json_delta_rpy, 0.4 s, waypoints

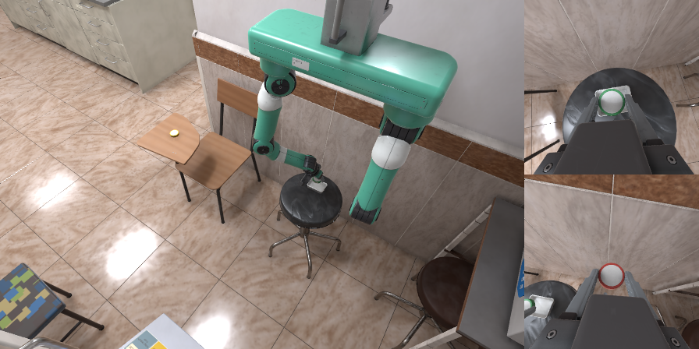R 287 -171 808, 69 6 -72, 10 -100 1, 49. L 191 75 647, 47 -5 -88, -9 -100 1, 49. Base. Camera -732 -248 1880, 50 36 -79, 57 -82 -2

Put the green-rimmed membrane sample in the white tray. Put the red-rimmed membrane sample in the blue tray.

{"right": {"position": {"x": 0.0, "y": 0.1, "z": -0.1}, "grip": 0.59}, "left": {"position": {"x": 4.0, "y": -4.3, "z": -45.4}, "rotation": {"roll": 0.9, "pitch": 4.0, "yaw": 1.6}, "grip": 0.59}, "base": {"forward": -0.2, "left": 0.3, "turn_left": 0.0}}
